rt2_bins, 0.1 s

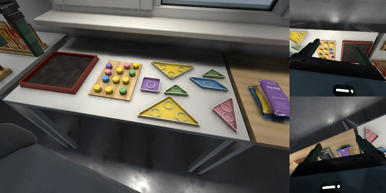R 495 -383 203, 0 -1 -100, 0 100 -1, 110. L 375 400 308, 0 0 -100, 0 100 0, 110. Base. Head 21 50. Camera 216 26 462, 60 23 -77, 36 -93 0

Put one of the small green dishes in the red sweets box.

0 128 128 128 128 128 128 0 128 128 128 128 128 128 0 130 133 129 128 128
